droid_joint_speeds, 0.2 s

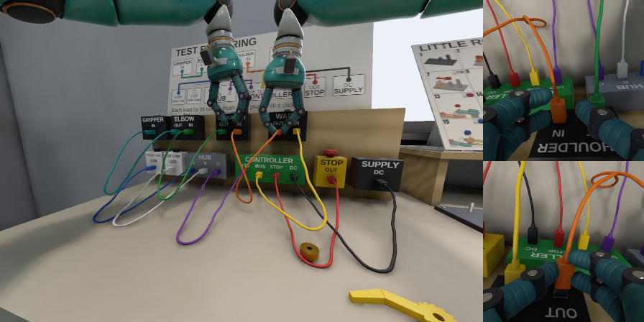R joints 121 51 -70 82 97 -94 -27, 583 -89 184, 11 5 -99, 7 100 6, 8, tips 0 -12 145, 12 12 146, -12 13 147. L joints 122 38 -63 63 93 -100 -61, 609 29 212, 6 -11 -99, 43 90 -8, 21, tips 0 20 145, 12 -19 147, -12 -19 147. Torso joints 385. Base. Head 0 9. Camera 188 0 167, 99 0 -16, 0 -100 0

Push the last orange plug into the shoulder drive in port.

[-0.01, -0.03, 0.00, -0.11, -0.02, 0.00, -0.09, 1.00, 0.000, 0.005, -0.005, 0.000, -0.002, -0.005, 0.000, -0.005, -0.002, 0.00, -0.01, 0.00, -0.03, 0.00, 0.00, -0.02, 0.83, 0.000, 0.000, 0.000, 0.000, 0.000, 0.000, 0.000, 0.000, 0.000, 0.000, 0.000, 0.000, 0.00, 0.00, 0.00]
